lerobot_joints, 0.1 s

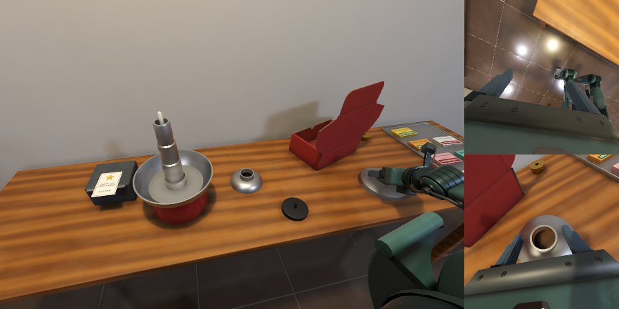R joints 126 123 -137 96 -138 32 36, 342 -686 43, 64 -43 -64, -56 -83 0, 80. L joints 45 87 -20 106 95 -115 19, 342 471 269, 0 0 -100, 0 -100 0, 110. Torso joints 335. Base. Head -24 39. Camera 108 -35 514, 71 -32 -63, -41 -91 0
{"right_j1.pos": 126.5, "right_j2.pos": 122.6, "right_j3.pos": -137.3, "right_j4.pos": 96.5, "right_j5.pos": -138.3, "right_j6.pos": 31.6, "right_j7.pos": 35.6, "right_grip.pos": 72, "left_j1.pos": 45.0, "left_j2.pos": 87.1, "left_j3.pos": -19.5, "left_j4.pos": 105.8, "left_j5.pos": 95.3, "left_j6.pos": -115.1, "left_j7.pos": 18.6, "left_grip.pos": 100, "t1.pos": 335.1, "forward.pos": 0.0, "left.pos": 0.0, "turn_left.pos": 0.0, "pan.pos": -24.1, "tilt.pos": 38.9}

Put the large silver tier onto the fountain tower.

{"right_j1.pos": 126.5, "right_j2.pos": 122.6, "right_j3.pos": -137.3, "right_j4.pos": 96.5, "right_j5.pos": -138.4, "right_j6.pos": 31.6, "right_j7.pos": 35.6, "right_grip.pos": 36, "left_j1.pos": 45.0, "left_j2.pos": 87.2, "left_j3.pos": -19.5, "left_j4.pos": 105.8, "left_j5.pos": 95.3, "left_j6.pos": -115.1, "left_j7.pos": 18.6, "left_grip.pos": 100, "t1.pos": 335.1, "forward.pos": 0.0, "left.pos": -0.1, "turn_left.pos": 0.0, "pan.pos": -24.1, "tilt.pos": 38.9}
